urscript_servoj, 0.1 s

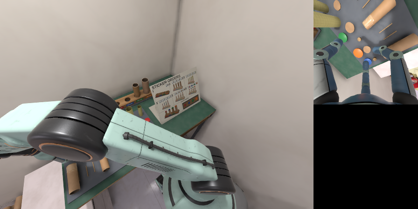R joints -53 42 72 -20 71 -49, 395 425 163, 11 -24 -96, -33 91 -27, 67, tips 0 -67 147, 24 14 147, -25 14 147. Torso joints 303. Base. Camera 34 168 700, 53 -35 -77, -56 -83 0
servoj([-0.9209, 0.7401, 1.2568, -0.3422, 1.2335, -0.8576])
rq_move(136)
set_thumb([0.000, -0.067, 0.147])
set_index([0.024, 0.014, 0.147])
set_middle([-0.025, 0.014, 0.147])
set_torso([0.303])
set_base([0.000, 0.000, 0.0000])

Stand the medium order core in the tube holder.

servoj([-0.9669, 0.7406, 1.2989, -0.2337, 1.1273, -0.6905])
rq_move(135)
set_index([0.025, 0.014, 0.147])
set_middle([-0.024, 0.014, 0.147])
set_base([0.000, 0.000, 0.0001])
